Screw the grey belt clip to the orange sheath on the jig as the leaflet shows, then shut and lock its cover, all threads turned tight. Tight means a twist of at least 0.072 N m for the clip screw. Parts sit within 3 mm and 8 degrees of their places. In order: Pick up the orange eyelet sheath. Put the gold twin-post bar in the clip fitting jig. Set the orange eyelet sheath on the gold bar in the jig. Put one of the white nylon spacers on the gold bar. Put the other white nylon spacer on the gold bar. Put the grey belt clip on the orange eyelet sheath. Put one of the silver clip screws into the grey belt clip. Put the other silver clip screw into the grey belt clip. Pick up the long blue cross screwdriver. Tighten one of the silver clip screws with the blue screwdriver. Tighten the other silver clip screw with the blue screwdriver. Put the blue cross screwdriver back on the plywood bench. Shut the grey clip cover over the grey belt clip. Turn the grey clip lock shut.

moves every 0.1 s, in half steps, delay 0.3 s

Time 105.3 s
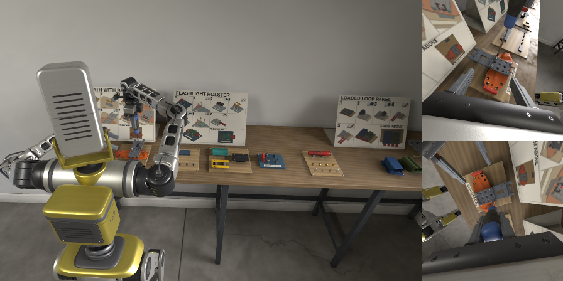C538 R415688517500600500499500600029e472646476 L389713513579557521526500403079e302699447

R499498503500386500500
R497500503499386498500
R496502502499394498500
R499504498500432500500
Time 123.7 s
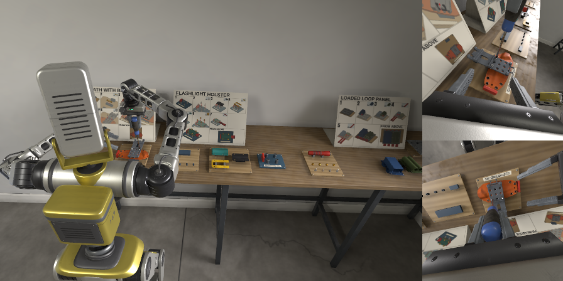C538 R415690517500600500400500500029e472651477 L389713513579557521526500403079e302700447

R500506500500616500500
R499506498500616500500
R499506498500616500500
R499506498500616500500
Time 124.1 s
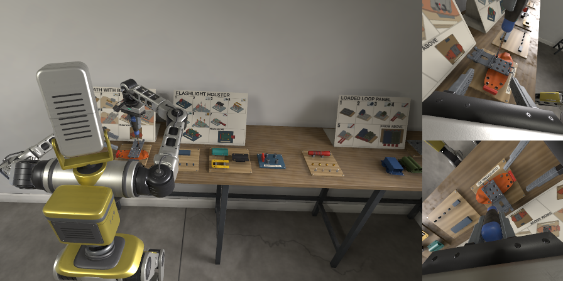C538 R415690517500600500419500559029e472650476 L389712513579557521526500403079e302699447

R501506502498616501500
R500504500498616501500
R499504498500616500500
R499504498500616500500e501490497
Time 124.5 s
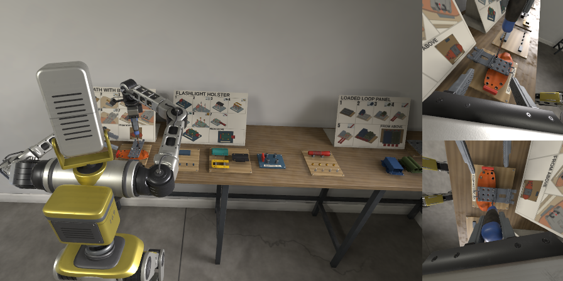C538 R414690517500600501490499599029e472649476 L389713513579557521526500403079e302699447

R497504499500616500500
R497504499500616500500
R497504499500616500500
R500504500499616503500
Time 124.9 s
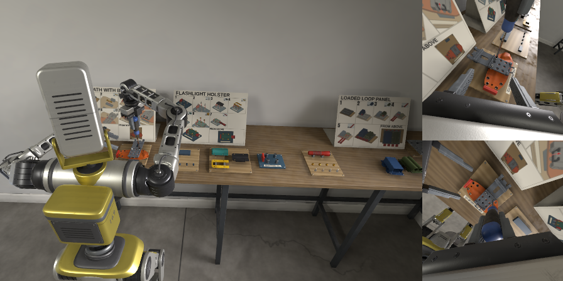C538 R414690517500600501559499581029e472647476 L389713513579557521526500403079e302699447

R501504502499616503500
R496504500500616500500
R497504499500616500500
R496504502500616500500
